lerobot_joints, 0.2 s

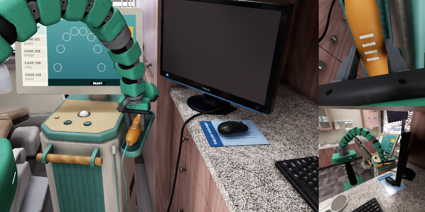R joints -56 20 9 20 -10 12 -22, 462 469 806, 5 13 -99, -93 37 0, 43. Torso joints 349. Camera 378 -520 1360, 16 89 -43, 99 -17 1
{"j1.pos": -55.6, "j2.pos": 19.7, "j3.pos": 9.4, "j4.pos": 19.5, "j5.pos": -9.8, "j6.pos": 11.5, "j7.pos": -22.0, "grip.pos": 39, "t1.pos": 348.6}

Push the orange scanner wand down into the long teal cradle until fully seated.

{"j1.pos": -56.2, "j2.pos": 20.3, "j3.pos": 9.6, "j4.pos": 19.3, "j5.pos": -9.3, "j6.pos": 11.1, "j7.pos": -22.4, "grip.pos": 30, "t1.pos": 348.7}
